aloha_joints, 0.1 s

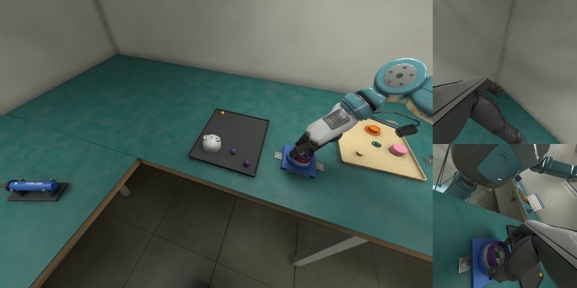R joints 93 51 -75 92 118 -78 -84, 530 -195 47, 17 12 -98, -46 89 2, 37, tips 17 11 124, 14 81 125, 6 45 63. L joints 153 42 -84 117 74 -98 144, 531 153 432, 69 -45 -56, -57 -82 -4, 96, tips 15 12 123, 21 -106 124, 4 -106 125. Torso joints 158. Base. Camera 215 8 407, 66 7 -75, 10 -99 0
[2.671, 0.730, -1.469, 2.036, 1.290, -1.709, 2.505, 1.00, 0.015, 0.012, 0.123, 0.021, -0.106, 0.124, 0.004, -0.106, 0.125, 1.632, 0.893, -1.310, 1.606, 2.065, -1.353, -1.469, 0.38, 0.017, 0.011, 0.124, 0.014, 0.081, 0.125, 0.006, 0.045, 0.063, 0.158, 0.000, 0.000, 0.000]

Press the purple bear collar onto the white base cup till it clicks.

[2.671, 0.730, -1.469, 2.036, 1.290, -1.709, 2.505, 1.00, 0.015, 0.012, 0.123, 0.021, -0.106, 0.124, 0.004, -0.106, 0.125, 1.642, 0.893, -1.303, 1.607, 2.070, -1.365, -1.459, 0.46, 0.016, 0.003, 0.124, 0.014, 0.089, 0.125, 0.006, 0.044, 0.067, 0.158, 0.000, 0.000, 0.000]
